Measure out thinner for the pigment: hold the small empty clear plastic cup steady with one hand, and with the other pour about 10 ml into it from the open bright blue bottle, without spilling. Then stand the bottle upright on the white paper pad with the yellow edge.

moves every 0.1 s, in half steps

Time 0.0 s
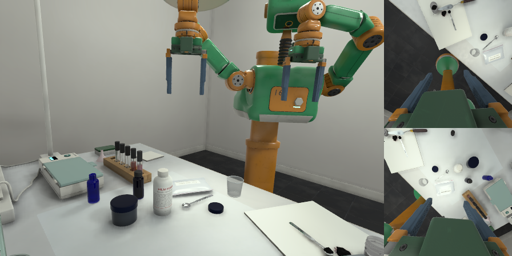C510 R496504403500600500400500499080e501455453 L578506407500600500400500500080e628456417

R501500503 L503500502
R487514499496506502500 L499516490498508503500
R462536494490514506466 L490542469494518506500
R437560489486522508500 L483568450489530510500
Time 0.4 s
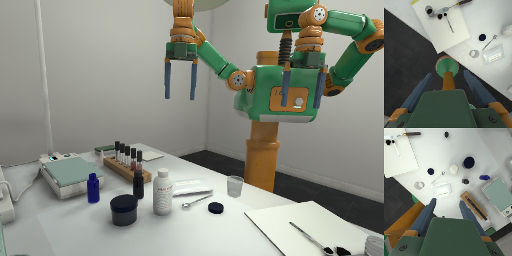C510 R490509402498600495400498507048e499457454 L577513403497600498400497509080e628459415

R420574486482528511500 L476586442486540515485
R412582484478534515500 L471596446483548518500
R411584483475538515500e477540519 L468600456480554518500
R412584481474540517500 L463598469479556520500
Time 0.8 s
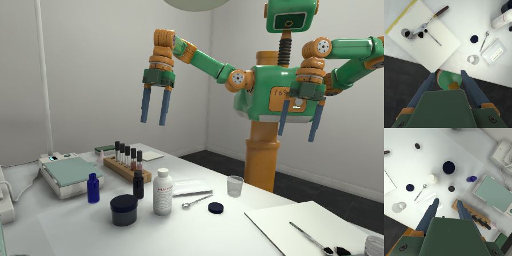C510 R470527398486597482406493533046e493467458 L570534392482598491412488545065e631471408

R412584481473544519500 L459592483475556523500
R413584482470548520500 L455584497474554524500
R417582484466552522500 L452576511474554524500e506550490
R430576485466552522500 L451566525473554526500
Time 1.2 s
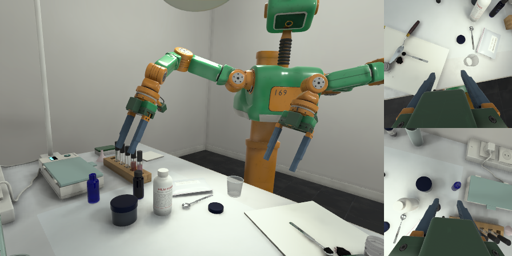C510 R451546394464588470425492566046e490474458 L559551391460591485439486578065e633483404

R445566487468548519500 L449556535473552526500
R460550488472542516500 L451542543472548528500
R475534492476534514500 L454532552474546529500
R486518496483522509500 L463520552476538525500
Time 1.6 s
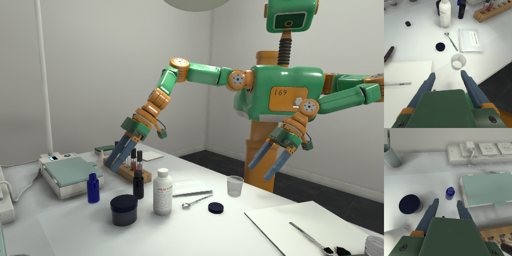C510 R443556391446578468448499585046e487484454 L549560401438577486472494596065e634494404

R496506500493510505500 L471510546481528521500
L482504531487518514500
L494500515494508506500
hold
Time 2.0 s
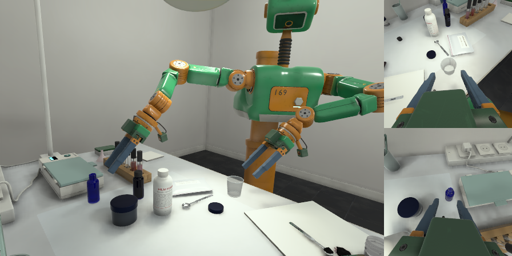C510 R442556391444577468450500586046e487486454 L545561406431571487482500598065e634501404

L502500501
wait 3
R504498505 L504498505
hold
hold
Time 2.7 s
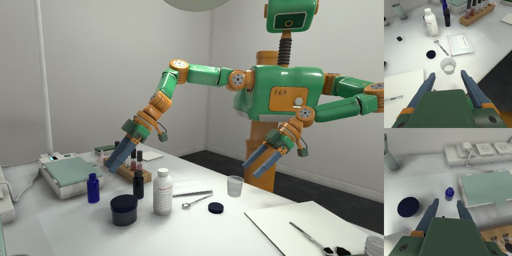C510 R443556392444577468450500586046e487485454 L546561406431571488482500598065e635501404

R502498504
hold
R499502502 L497506501
R489516496 L481522501
R477532491 L464540498
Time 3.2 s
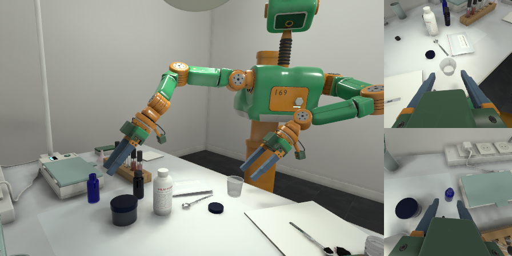C510 R441559391444577468450500586046e487488454 L543564406431571488483500598065e633503405

R469544486 L452552495
R465548484499500502500 L449554496
R465546484 L458544496
R471540486499500502497 L471530497499500502497
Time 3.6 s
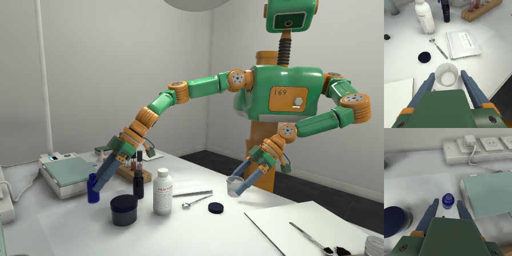C510 R433569388445577468450500587046e489504450 L532575404431571488483500598065e621510408

R479532488499500502496 L488516497499500502496
R487522490
R496510495499500502497 L502500504500498500497
L502498504
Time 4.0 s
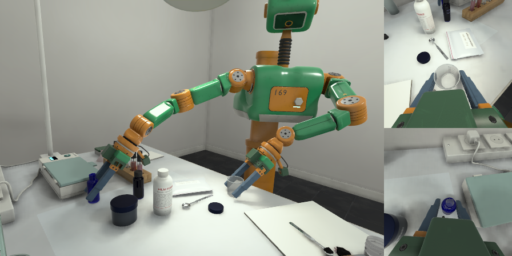C510 R430574386445577468450500587039e492511444 L531576404430571487482500598058e619512409

R501496503499500502497 L501498503500500500497
hold
R503498502500500500497 L503500502500500500497
L503500502
